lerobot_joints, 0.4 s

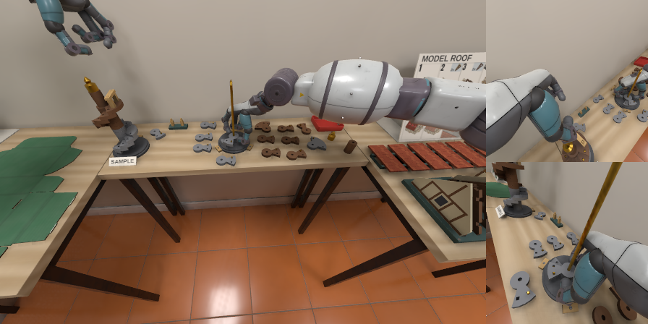R joints 124 43 -94 103 -93 44 -151, 760 -4 25, -19 25 -95, 80 61 0, 26, tips 25 26 133, 25 90 135, 9 55 81. L joints 149 64 -95 91 110 -67 13, 793 337 305, -10 -27 -96, -94 35 0, 26, tips 24 -26 134, 25 -90 135, 8 -54 93. Torso joints 284. Base. Camera 256 -5 433, 68 -4 -73, -6 -100 0
{"right_j1.pos": 123.6, "right_j2.pos": 42.5, "right_j3.pos": -94.4, "right_j4.pos": 102.6, "right_j5.pos": -93.1, "right_j6.pos": 44.1, "right_j7.pos": -150.8, "right_grip.pos": 22, "right_thumb_x.pos": 25.0, "right_thumb_y.pos": 25.6, "right_thumb_z.pos": 133.1, "right_index_x.pos": 24.8, "right_index_y.pos": 90.0, "right_index_z.pos": 135.3, "right_middle_x.pos": 8.8, "right_middle_y.pos": 54.7, "right_middle_z.pos": 81.1, "left_j1.pos": 149.4, "left_j2.pos": 63.6, "left_j3.pos": -95.2, "left_j4.pos": 90.7, "left_j5.pos": 110.1, "left_j6.pos": -66.6, "left_j7.pos": 12.8, "left_grip.pos": 22, "left_thumb_x.pos": 24.3, "left_thumb_y.pos": -26.2, "left_thumb_z.pos": 133.8, "left_index_x.pos": 24.8, "left_index_y.pos": -90.3, "left_index_z.pos": 135.1, "left_middle_x.pos": 8.5, "left_middle_y.pos": -54.3, "left_middle_z.pos": 92.9, "t1.pos": 284.1, "forward.pos": 0.0, "left.pos": 0.0, "turn_left.pos": 0.0}

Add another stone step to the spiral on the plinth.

{"right_j1.pos": 124.7, "right_j2.pos": 43.9, "right_j3.pos": -92.8, "right_j4.pos": 101.6, "right_j5.pos": -90.1, "right_j6.pos": 46.1, "right_j7.pos": -153.2, "right_grip.pos": 23, "right_thumb_x.pos": 24.3, "right_thumb_y.pos": 24.9, "right_thumb_z.pos": 133.2, "right_index_x.pos": 24.3, "right_index_y.pos": 91.4, "right_index_z.pos": 135.2, "right_middle_x.pos": 8.8, "right_middle_y.pos": 54.2, "right_middle_z.pos": 91.5, "left_j1.pos": 148.8, "left_j2.pos": 64.9, "left_j3.pos": -97.0, "left_j4.pos": 98.0, "left_j5.pos": 102.2, "left_j6.pos": -62.1, "left_j7.pos": 25.8, "left_grip.pos": 22, "left_thumb_x.pos": 24.3, "left_thumb_y.pos": -26.1, "left_thumb_z.pos": 133.8, "left_index_x.pos": 24.7, "left_index_y.pos": -90.9, "left_index_z.pos": 134.9, "left_middle_x.pos": 8.5, "left_middle_y.pos": -54.2, "left_middle_z.pos": 92.9, "t1.pos": 284.1, "forward.pos": 0.0, "left.pos": 0.0, "turn_left.pos": 0.0}
